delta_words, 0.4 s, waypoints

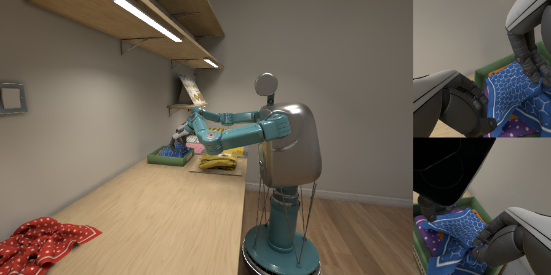R -158 327 1317, -1 100 -10, -98 -3 -19, 0, tips 15 40 123, 22 54 125, 4 51 124. L -168 348 1212, -5 98 17, 99 3 14, 27, tips 15 -26 124, 21 -68 125, 4 -68 125. Base. Camera 1220, 0 22 98, 100 -1 0

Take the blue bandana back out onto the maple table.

R right 0t502510496i498491496m500500500 L right 4 down 54 away 1 ccw 7 open 2t500501500i500500500m500499501 B500500500
